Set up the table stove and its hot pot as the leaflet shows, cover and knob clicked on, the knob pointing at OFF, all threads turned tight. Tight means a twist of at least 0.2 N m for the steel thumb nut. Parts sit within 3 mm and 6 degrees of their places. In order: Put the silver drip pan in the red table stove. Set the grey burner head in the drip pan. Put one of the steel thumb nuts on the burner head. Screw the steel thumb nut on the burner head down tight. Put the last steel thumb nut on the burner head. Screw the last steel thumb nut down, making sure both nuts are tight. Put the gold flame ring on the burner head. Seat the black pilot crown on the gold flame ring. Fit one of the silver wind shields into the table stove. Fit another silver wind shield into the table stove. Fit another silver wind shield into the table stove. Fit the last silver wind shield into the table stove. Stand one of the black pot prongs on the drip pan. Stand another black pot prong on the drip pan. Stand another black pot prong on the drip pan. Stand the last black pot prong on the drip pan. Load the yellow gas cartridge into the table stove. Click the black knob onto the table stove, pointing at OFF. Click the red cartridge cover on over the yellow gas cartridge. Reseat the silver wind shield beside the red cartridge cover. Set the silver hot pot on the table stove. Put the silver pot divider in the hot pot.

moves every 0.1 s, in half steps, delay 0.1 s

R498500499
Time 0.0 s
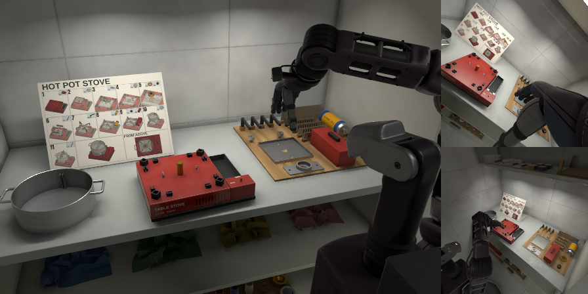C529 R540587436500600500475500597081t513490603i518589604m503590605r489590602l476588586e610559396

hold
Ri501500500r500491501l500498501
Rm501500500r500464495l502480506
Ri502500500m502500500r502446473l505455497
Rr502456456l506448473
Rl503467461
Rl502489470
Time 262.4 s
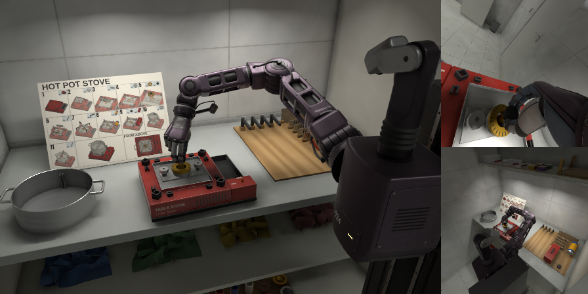C529 R476637479499600498472498404022t513523604i520557605m506558605r492535549l482535544e545585508

R498498499496500485500t501508498
Rt501507498i499496499m500496498
R501500498t501506499i500497500m500497499
Rt501505499m500498499r500500501l500500501
Rt500506499
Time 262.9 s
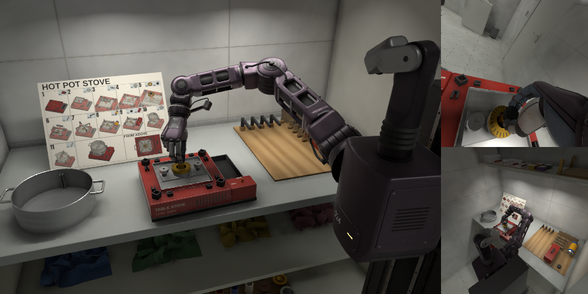C529 R476637479506600496472498404023t513522604i520557605m506558605r492536548l482535543e542585506

R501498498t500505499i499498499
Rt500504499m500498500r500499501l501499501
Rr500499502l501499502
hold
Rt501506499i500497500m500497499
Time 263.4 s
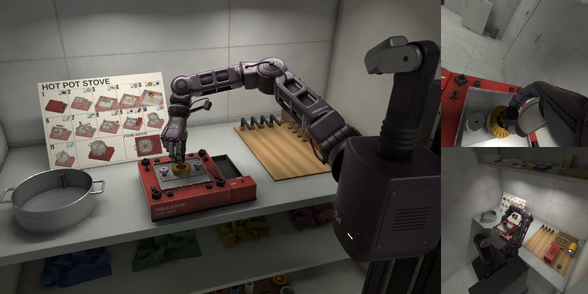C529 R476637479506600496472498404023t513522604i519557605m506558605r492535550l482534545e542585506

Rt501508499r500500499l500500499
Rt501508498i500496499r500501498
Rt500506499
Rt500504499i499497499
Rm500498499r500500501l500500501
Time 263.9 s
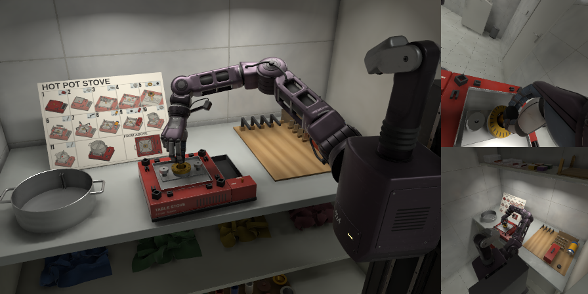C529 R476637479506600496472498404023t513522605i520557605m506558605r492536549l482534544e542585506

R504498497i499498500
Ri500498500
Rr500499501
hold
hold
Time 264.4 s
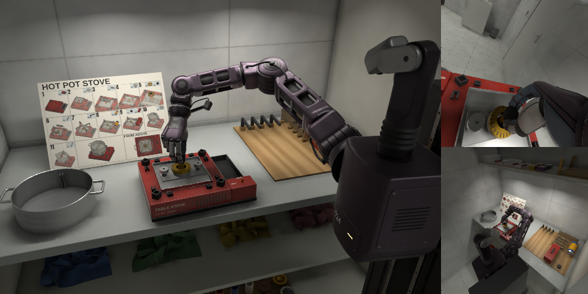C529 R476637479506600496472498404023t513522604i520557605m506558605r492535550l482534545e542585506

R500502500498500495500
R500506500495500491500
R500508500493500490500
R502508501494500493500
R502510501
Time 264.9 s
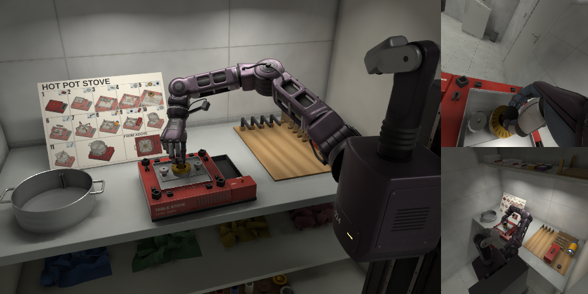C529 R476639480512599493472496404023t513522604i520557605m506558605r492534550l482534545e540586505

R503512499498500499500
R501512498
R501510498
hold
hold
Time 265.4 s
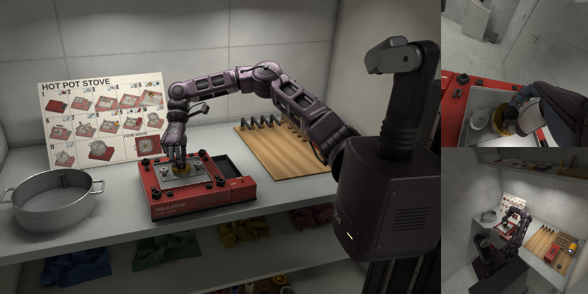C529 R476642480513599492472496404023t513522604i520557605m506558605r492534550l482534545e539587505

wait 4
Rt501502500i500499500m500499500
Rt500499500i500499500m500499500
Rt500498500i500502500m500502500
Rt500496500i500504500m500505500
Rt500493500i500507500m500507500r500500501l500500501
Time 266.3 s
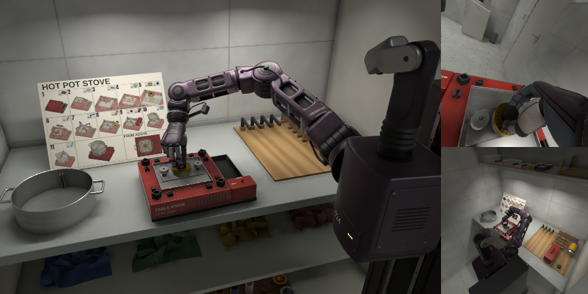C529 R476642480513599492472496404025t513521605i520558606m506559605r492534550l482534545e539587505

Rt500494500m500504500r500499502
Ri500503500r500499503l500500501
Rt500499500l500500501
Rl500500501
Rr500500502l500499503
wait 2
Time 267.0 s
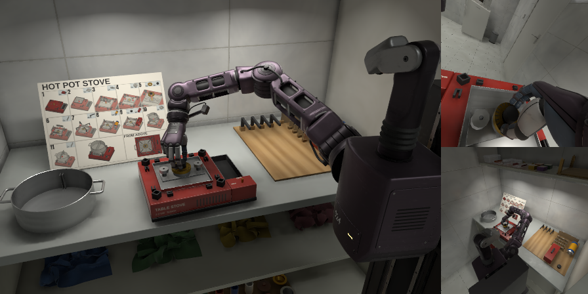C529 R476642480513599492472496404037t513514605i520564606m506564605r492533554l482534548e539587505

R501486498t500511500i500489500m500489500
R503470499500502500500t500505500i500497500m499498500l501500500
R505458509500514500500t500504500i500495500m500497500l501500501
R509454519500530500500t500505500i500495500m500495500
R513454533500544500500t500506499i499494499m500496499l500500499
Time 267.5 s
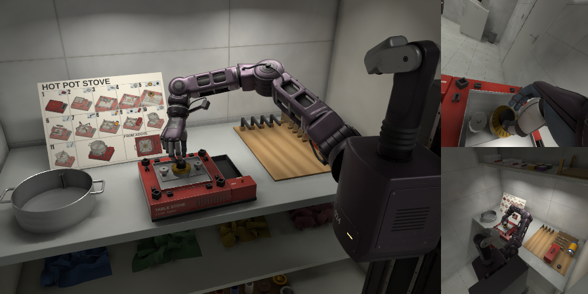C529 R476636481512599491465496406026t513520605i520559606m505560605r492533555l482533550e543585507

R518456542500554500500t500504500i500496500m500496500l499500500e567496531
R518458546500560500500t500504499i500496499m500498499l500500499
R516458545500560500500t501508498i500495499m500496499r499501498l500500499
R517462548500560500500t500502500i500499500m500499500r499500500l501500500
R520466556500560500500t500498501i500502501m500499501r500500501l500500501e568494514
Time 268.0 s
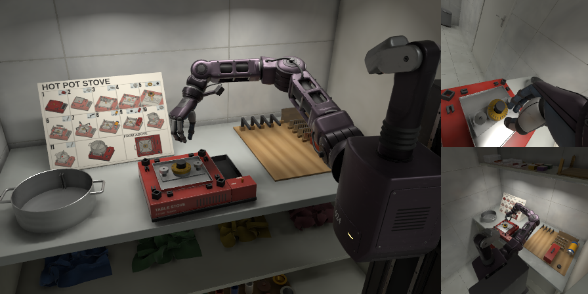C529 R480626491507599486428495430012t513528604i520551605m506554604r492534555l482533549e558585513

R524472566502560501500e565480506
R527480574502560501500i500502500e564470499
R531494590501558503500e562472496
R536508603501552503500e554478494
R538528608502540501500
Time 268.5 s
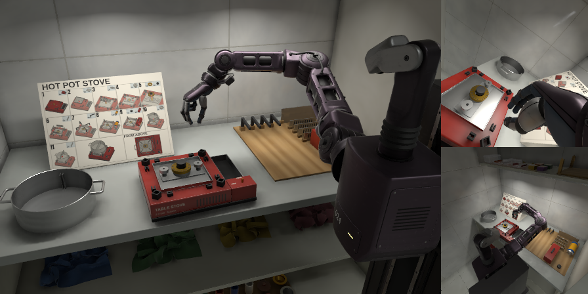C529 R487621513496599485402493482014t513526605i520553605m506553605r492534556l482533550e577580515

R535544605502524501500
R528552591
R522548570
R516536545503496499500
R510522527
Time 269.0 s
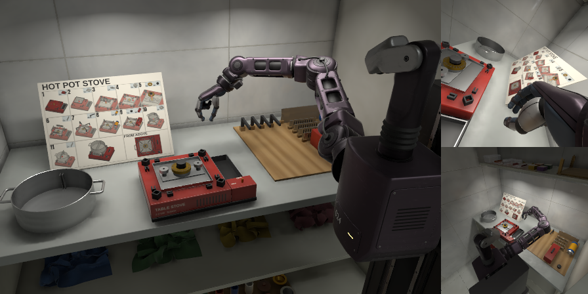C529 R494632536493599485400492497015t513526605i520553605m506553605r492534556l482533550e581588518

R504510511
hold
R499500497
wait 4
R498498499
hold
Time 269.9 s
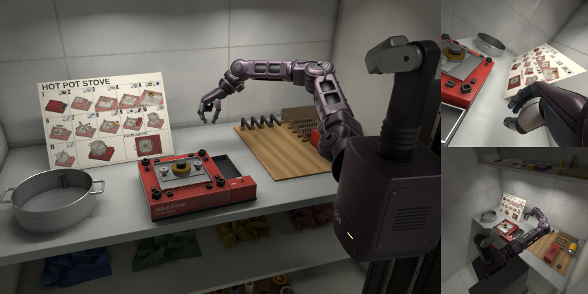C529 R495634539493599486400493495015t513526605i520553605m506553605r492534556l482533550e580589518

hold
hold
B500501497
B502503489
B504507477
R500498496 B507511464
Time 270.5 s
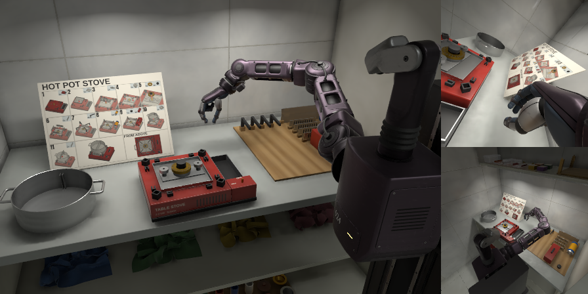C529 R496634540493599486400493497015t513526605i520553605m506553605r492534556l482533550e581589518

B509515452
B511517443
B513519434
B514521429
B515523423
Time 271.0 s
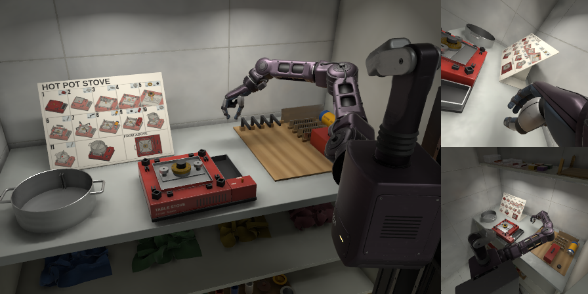C529 R518634548491599488401493515015t513526605i520553605m506553605r492534556l482533550e598589511

B515523421
B515523420
B515522424
B514521429
B513520434
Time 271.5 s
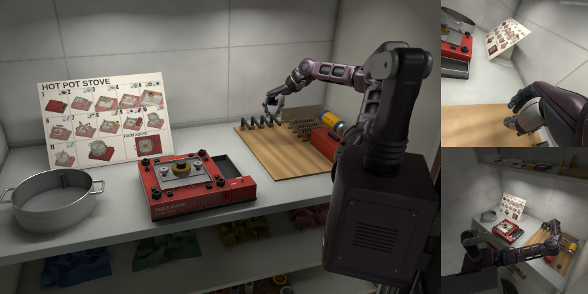C529 R558634554487599491411493544015t513526605i520553605m506553605r492534556l482533550e624589492

B511517443
B509514452
B506511464
B504507476
B502503488
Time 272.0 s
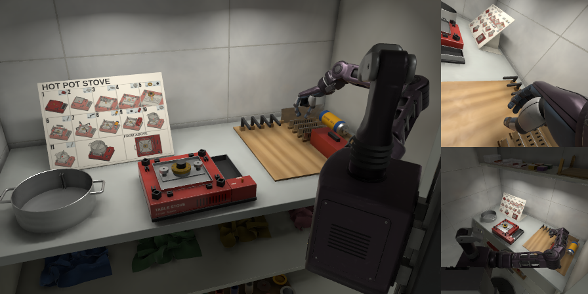C529 R581634551486599493420493560015t513526605i520553605m506553605r492534556l482533550e634589481

hold
hold
hold
R497498497500500500500
hold
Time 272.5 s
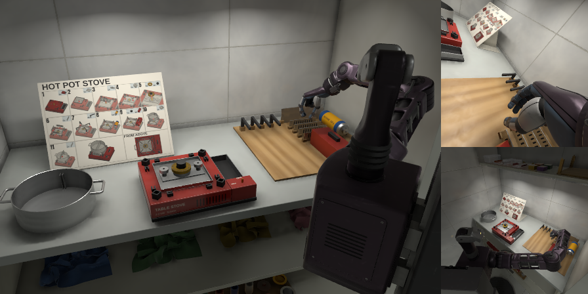C529 R583634551486599494421493561015t513526605i520553605m506553605r492534556l482533550e635589480

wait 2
E505500
E527500
E558499
E589499
E605498
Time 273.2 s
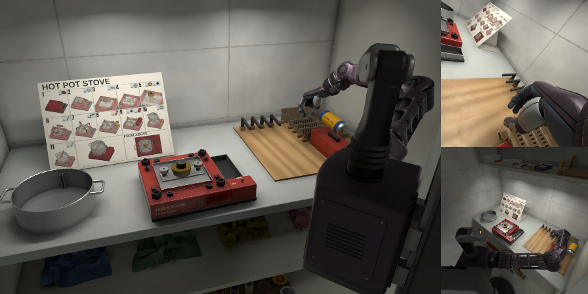C529 R583634551486599493421493560015t513526605i520553605m506553605r492534556l482533550e635589480

E602498
E576499
hold
hold
hold
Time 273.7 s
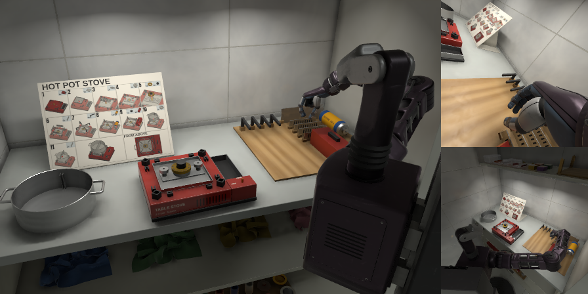C529 R583634551486599493421493560015t513526605i520553605m506553605r492534556l482533550e635589480

hold
hold
hold
hold
R509504505500508500500
R523510514500516500500
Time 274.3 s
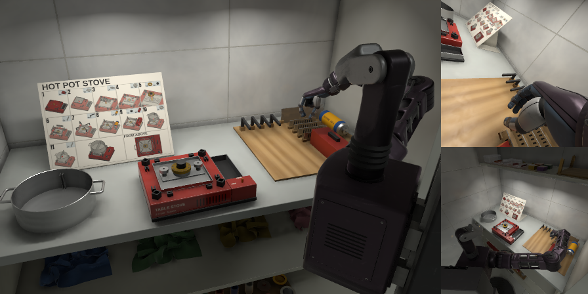C529 R583634551486599493421493561015t513526605i520553605m506553605r492534556l482533550e635589480

R545518525502530501500
R564528537502544501500
R576532543502554501500
R576532545502554501500
R566528538502546501500
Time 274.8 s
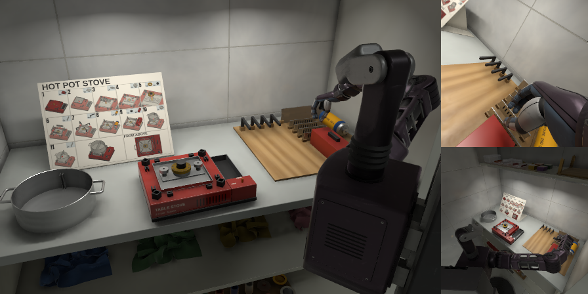C529 R597640560484599499446492584015t513526605i520553605m506553605r492534556l482533550e636588478

R551524531502538501500
R534516519503526499500
R522508511503516499500
R509502505501508498500
hold
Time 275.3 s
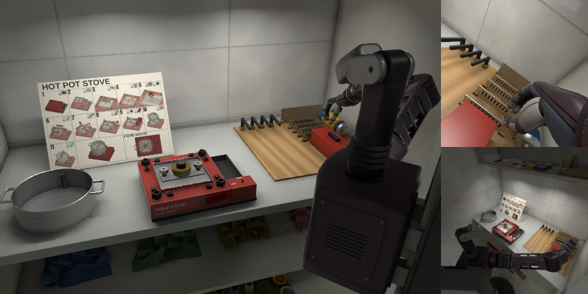C529 R608645566484599505470490595015t513526605i520553605m506553605r492534556l482533550e635587479

hold
hold
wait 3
R499514497
R499528497
R496542499
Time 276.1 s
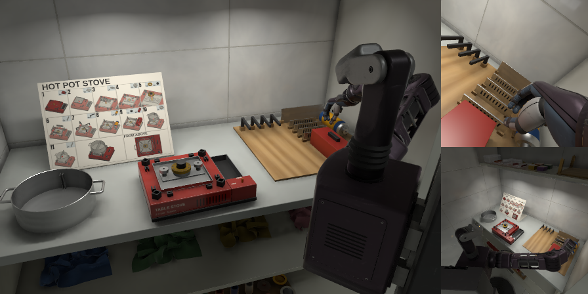C529 R608647566484599505470491595015t513526605i520553605m506553605r492534556l482533550e635589479

R496546499
R499540497
R499528497
R499514497
R498504499
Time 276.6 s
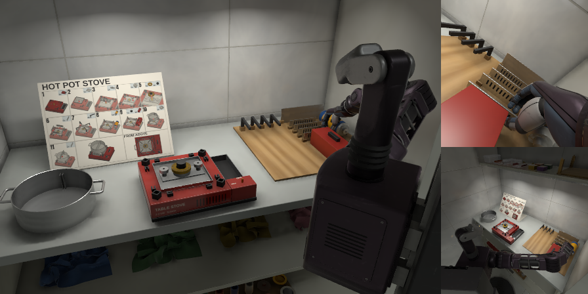C529 R608656566484599504470491595015t513526605i520553605m506553605r492534556l482533550e635592481

hold
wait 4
Rt500506500i500495500m500495500
hold
Rt500506500i500495500m500495500
Rt500506500i500494500m500494500
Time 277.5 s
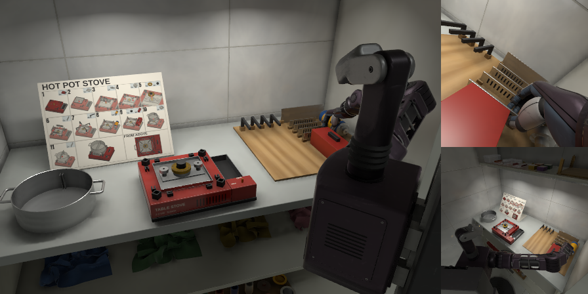C529 R608657566484599505470491595006t513531605i520549605m506549605r492534556l482533550e635593481

Rt500506500i500495500m500495500
Ri500494500m500495500
Rt501510496i499496498m499496497r500500499l500500499
Rt502519491i498492496m499492495r500500497l500500498
Rt503526487i497490494m499489493l501500498
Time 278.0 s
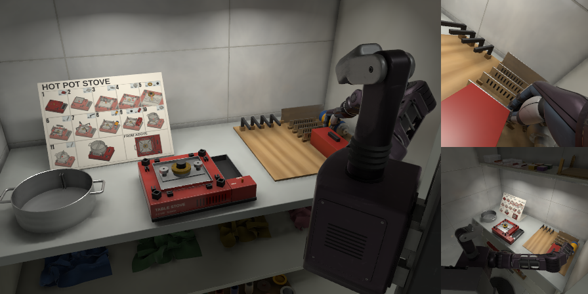C529 R608657566484599505470491595000t513533606i521545606m506545606r492534556l482533550e635593481

Rt503524488l501501498
Ri497488495m498488494r500500498l501501498
Rr500500498
Rr500500498l500500498
hold
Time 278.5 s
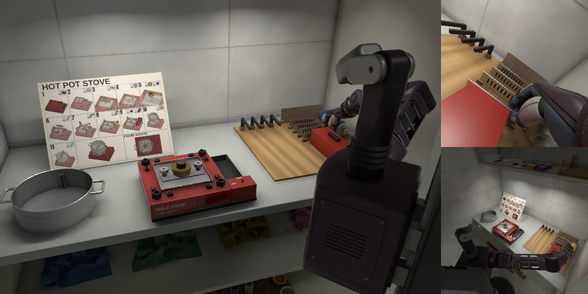C529 R608657566484599505470491595000t514535604i522545605m508545605r492534551l483534547e635593481

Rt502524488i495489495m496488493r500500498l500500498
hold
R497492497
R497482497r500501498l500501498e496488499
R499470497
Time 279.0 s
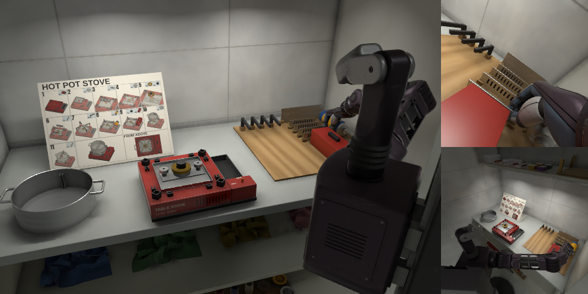C529 R608656566484599505470491595000t513535604i519545605m508545605r492534549l482534544e635593481

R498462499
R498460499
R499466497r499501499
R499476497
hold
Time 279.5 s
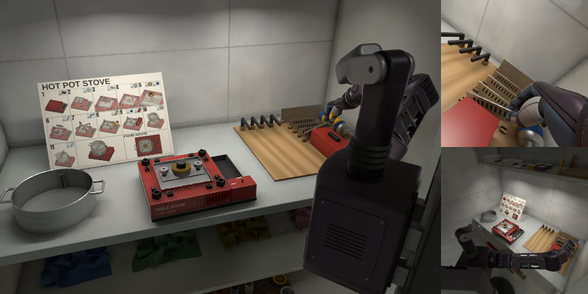C529 R608648566484599505470491595000t513535604i519545605m508545605r492535547l482535543e635588480

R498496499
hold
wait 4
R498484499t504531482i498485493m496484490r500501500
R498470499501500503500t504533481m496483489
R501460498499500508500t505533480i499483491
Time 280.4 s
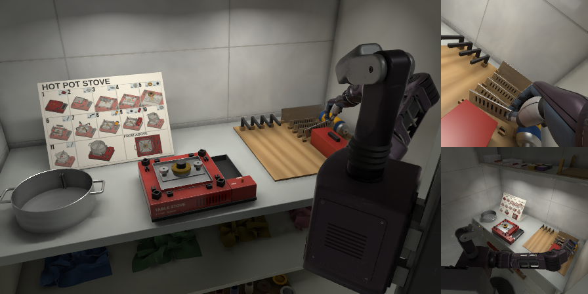C529 R608644566484599505470490595000t513535604i514545605m505543604r491536547l482535543e635587479

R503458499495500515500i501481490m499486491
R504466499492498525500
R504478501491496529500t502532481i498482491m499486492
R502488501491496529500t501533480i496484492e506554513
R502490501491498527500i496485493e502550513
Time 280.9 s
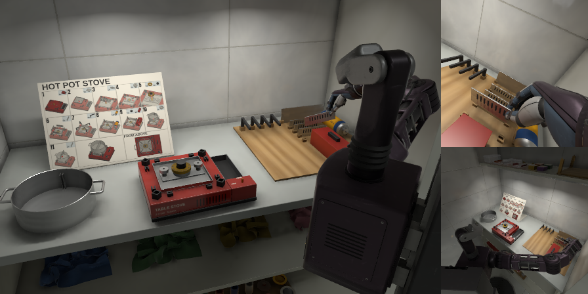C529 R609637566464593498470490595000t515535604i521545605m505543605r491536547l482535543e637594479

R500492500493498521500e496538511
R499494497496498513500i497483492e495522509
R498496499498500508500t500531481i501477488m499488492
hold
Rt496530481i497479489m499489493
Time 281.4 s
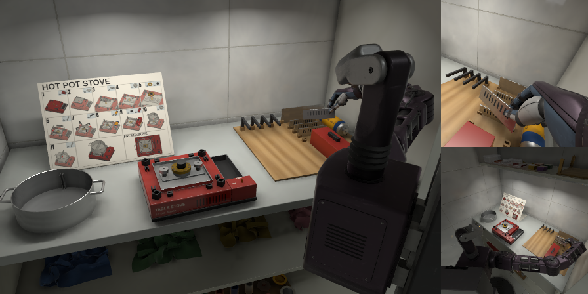C529 R609635567453588495471490595000t518537604i519547606m505541604r491536547l482535543e637599481

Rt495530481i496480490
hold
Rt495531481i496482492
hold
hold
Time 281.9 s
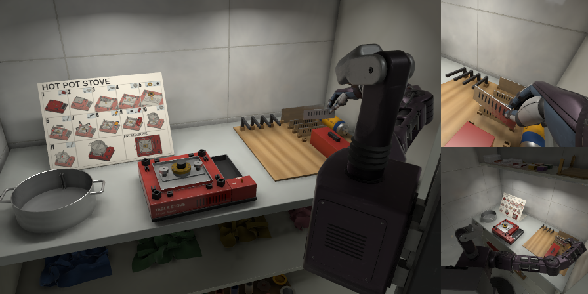C529 R609636567453588495471490595000t516536604i519547606m505542605r491536547l482535543e637599481

R487498489500492500500t494529483m499489493
R473498479502484501500t493527485m499490494
R451498461502470501500t493526486i498483492
R434498445502456501500t493525486m500491494
R418498436504446501500t492525487i498486494m500491495
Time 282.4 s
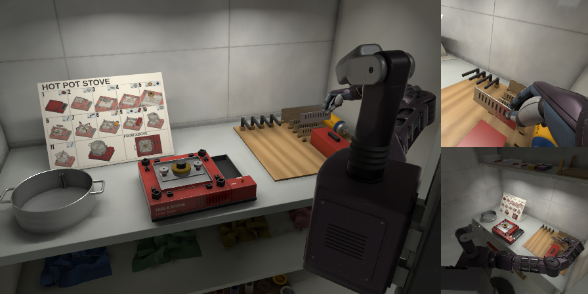C529 R600635559455588486452489587000t514535605i522544605m505544605r491536547l482535543e638599480

R407498428503440503500i496494497m499488493
R402498427503438503500t501524488i497500500m496485491
R397498423503440503500t512516493i498496498m496482490
R392498425503446505500t516514495
R383498425503454505500t516514495i498494497m499481489
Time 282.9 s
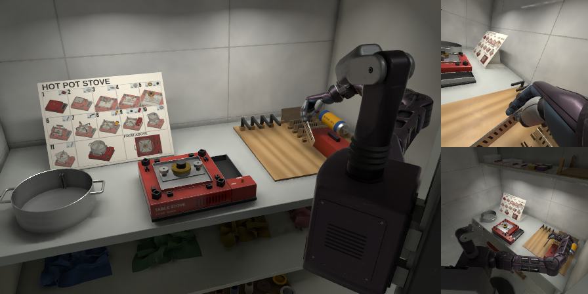C529 R575635540465588469416485552000t501543600i518535601m506548607r491536547l482535543e636602482

R380498428503464505500t515515494m498480488
R375498431502472507500t516515494m498479487
R374498435500482506500
R373498438500490506500t519516493i500497498m498481488
R370498440502498507500
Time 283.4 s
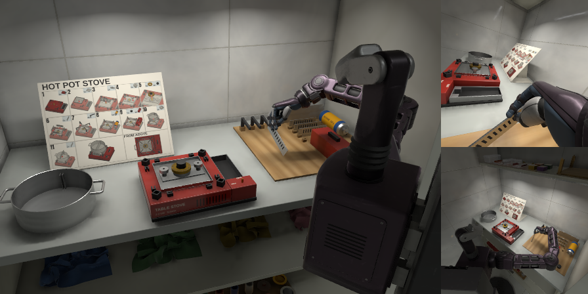C529 R547635525469587463407481532000t501542601i517535601m505547607r491536547l482535543e630605487

R371498444502506507500t521517493i499496498
R369500450503516505500
R367500455504526506500t521517492m497480487
R367498462504540506500i501497499m497478486
R369498464504548508500i501498499m497481488
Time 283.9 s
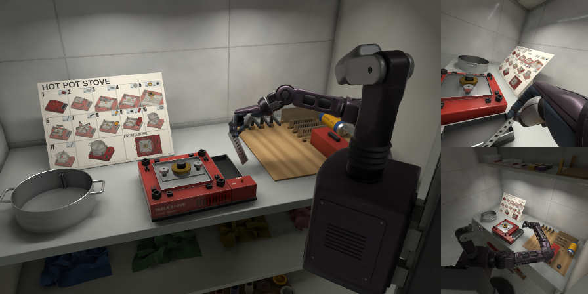C529 R514635512461587469413476543000t501541601i516534601m506547607r491536547l482535543e616612495

R373496470504552508500
R383496473504550506500i498494496
R402494479504544508500i500499500
R414496481504538508500t517524491m498485493e405520501
R437500486502528507500
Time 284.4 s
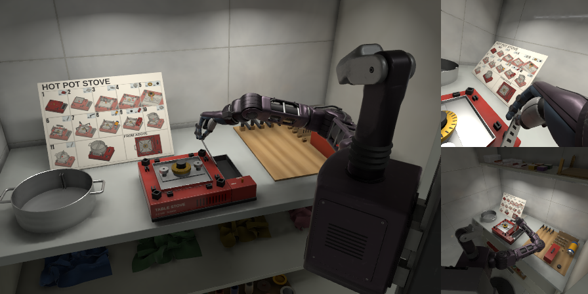C529 R486634507450586490437472572000t494538600i517532600m506548607r491536547l482535543e590620500

R457504490501518504500
Rt515508498i500501501m499490495
R496498499t515507499
Rt514506499i500501501m499491495
R501498498t513501501i501503501m498493496r500500501l500500501
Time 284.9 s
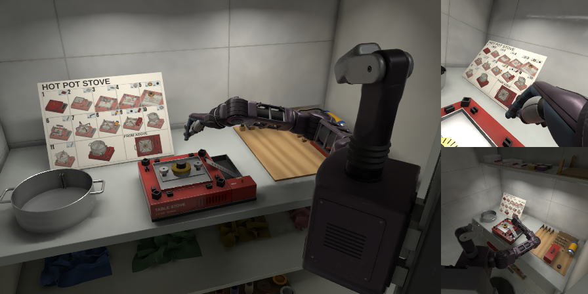C529 R478634505448585496445470578000t501550598i518534602m507542605r491536547l482535543e579622500

Rt512499502i501503501m498494497r500499502l500500502
Rt512500502l500499502
R503500499t513502501i500500501m498493496r499500500l501500500
Rt512496502i500502501m499496499r500501498l500501498
Rt512491504i501504502m500499501r500501499l500501499
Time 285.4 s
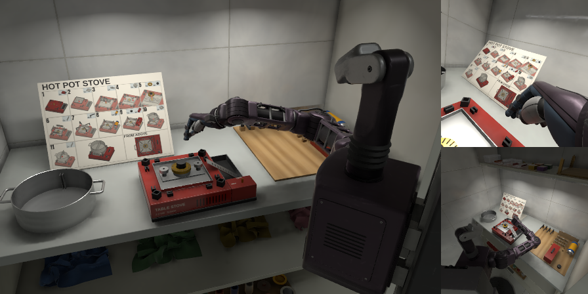C529 R479635506448585496446470578000t500547598i519538604m506542606r491536548l482535544e579622500

Rt512490504i501504501r500499502l500499502
Rt511493503i501504501r500499504l501498504
Rt511495502i501502500m500499500r500499504
Ri501501500
Rt510496502r500500501
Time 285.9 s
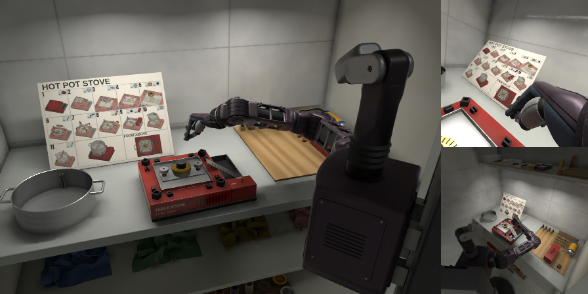C529 R479635506448585496446470578000t502543598i519537604m507542607r491535552l482533547e579622500

Rt510496502r500500499l500500499
Rm500500501
Rt509496501i501504501
Rm500501501
hold
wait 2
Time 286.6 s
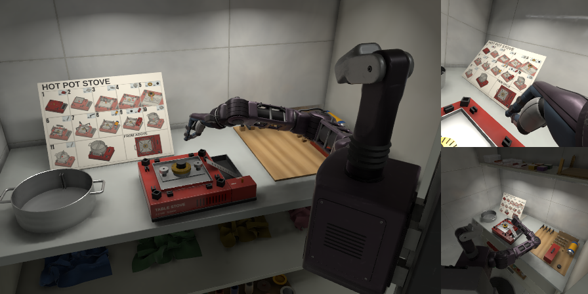C529 R479635505448585496446470578000t509539599i519537604m508543609r492535551l482533546e579622500

Rm500498499
R501498496t503501501
hold
Rm499498499
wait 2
R509502492498504499500t503497500i501506501m500500499
R523504488492508498500t502485502i503515503m501512501r500500502l500500501
R546510481485516495500t502471502i502529503m501523501r500500503
R565516473477522495500t502469501i502530501m500524500l500500501
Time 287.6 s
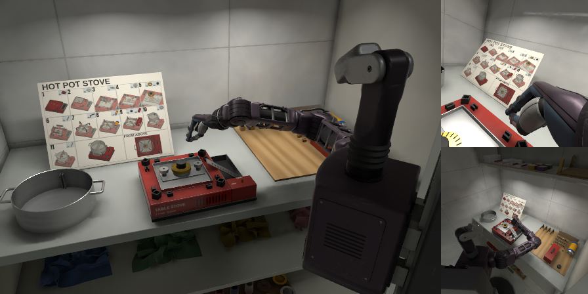C529 R484636503449586494450476583013t511527601i521549607m508554610r492534552l482533547e582622500

R582520467470528495500t501479500i500520499m499519498l500500501e556482503
R591522464466532495500t501490500i499511498m498509497r500500502l500500501e566466502
R591522464465532497500t501497501i499505499l500500501e574468498
R582522467468528500500l501500501e565478493
R563530474477520501500t500501501m499500499r500499501l501500501
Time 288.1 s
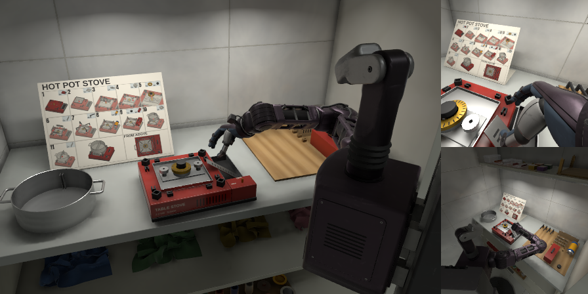C529 R505641495447583484474501596053t512506602i520571606m506572607r492534555l482533548e598617500

R543536482483514501500t500501501l501500501
R522534490l500500501
R508528496t500500501l500500501
R499516497
Rt501500501m500500499
